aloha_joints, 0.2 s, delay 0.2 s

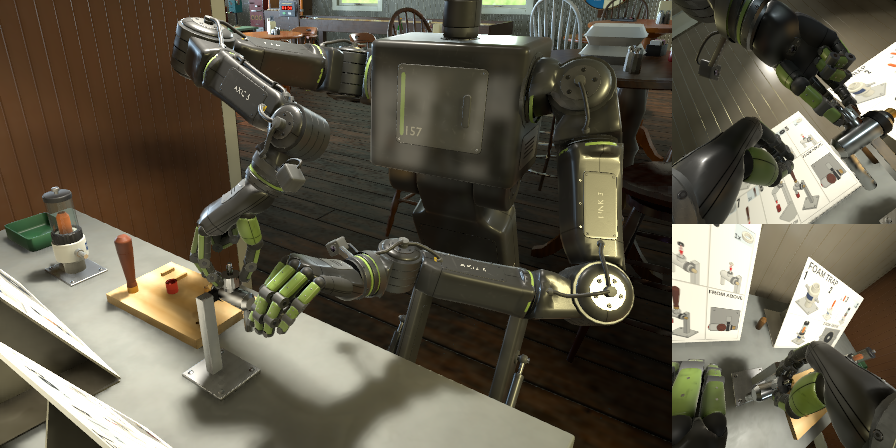R joints 106 22 -111 100 71 -94 126, 515 -126 1015, 0 0 -100, 66 -75 0, 21, tips 15 31 124, 24 66 125, 6 69 125, -10 43 56, -22 42 51. L joints 32 18 -58 102 -49 -42 78, 564 -33 1000, 81 -28 -51, -48 17 -86, 0, tips 15 -41 124, 21 -51 125, 4 -50 125, -12 -51 122, -28 -53 109. Torso joints 459. Base. Camera 979 358 1393, -76 -50 -42, -54 84 -2
[0.554, 0.321, -1.021, 1.788, -0.850, -0.732, 1.364, 0.00, 0.015, -0.041, 0.124, 0.021, -0.051, 0.125, 0.004, -0.050, 0.125, -0.012, -0.051, 0.122, -0.028, -0.053, 0.109, 1.843, 0.390, -1.933, 1.749, 1.240, -1.648, 2.194, 0.22, 0.015, 0.031, 0.124, 0.024, 0.066, 0.125, 0.006, 0.069, 0.125, -0.010, 0.043, 0.056, -0.022, 0.042, 0.051, 0.459, 0.000, 0.000, 0.000]

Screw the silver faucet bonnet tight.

[0.555, 0.322, -1.021, 1.791, -0.847, -0.734, 1.362, 0.00, 0.016, -0.044, 0.123, 0.021, -0.048, 0.125, 0.004, -0.050, 0.125, -0.012, -0.051, 0.122, -0.028, -0.053, 0.109, 1.808, 0.159, -1.980, 1.265, 1.666, -1.903, 2.740, 0.07, 0.017, 0.045, 0.119, 0.023, 0.058, 0.123, 0.006, 0.060, 0.122, -0.010, 0.044, 0.055, -0.021, 0.041, 0.052, 0.458, 0.000, 0.000, 0.000]
